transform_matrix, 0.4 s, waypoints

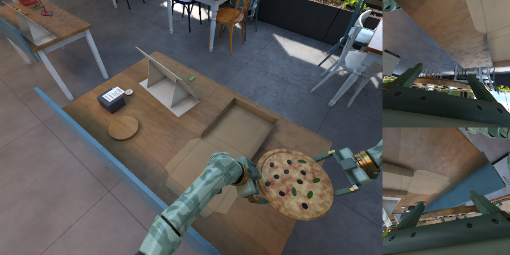R 523 -108 277, -2 70 -71, -100 -2 1, 110. L 522 108 281, 1 -70 -72, 100 0 1, 110. Base. Camera 299 361 924, 59 -6 -80, -9 -100 0
right matrix: 0.006 -1.000 -0.017 0.523 -0.712 -0.016 0.702 -0.108 -0.702 0.008 -0.712 0.277; gripper: 0.110
left matrix: 0.002 1.000 0.006 0.522 0.717 0.003 -0.697 0.108 -0.697 0.006 -0.717 0.281; gripper: 0.110
base: 0.000 0.000 0.000

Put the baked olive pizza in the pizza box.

right matrix: 0.005 -1.000 -0.017 0.523 -0.713 -0.016 0.701 -0.107 -0.702 0.009 -0.713 0.277
left matrix: 0.001 1.000 0.005 0.522 0.718 0.003 -0.696 0.108 -0.696 0.004 -0.718 0.281
base: 0.008 -0.016 0.023
